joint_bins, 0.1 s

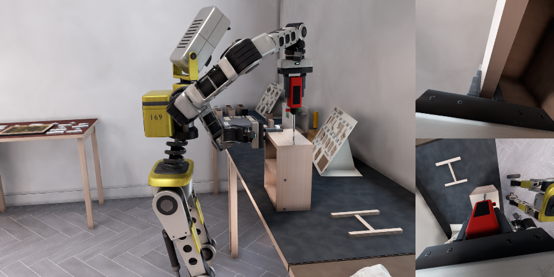R joints 132 31 -105 85 -56 100 134, 437 -146 1246, 1 1 -100, -99 -15 -2, 42. L joints 23 21 -71 128 -57 -88 -22, 419 59 1052, 100 8 0, 0 0 -100, 16. Torso joints 462. Base. Camera 192 -1452 1432, -5 97 -25, 100 4 -3

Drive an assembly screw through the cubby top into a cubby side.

128 128 128 128 128 128 128 74 128 128 128 128 128 128 128 0 128 128 128 128
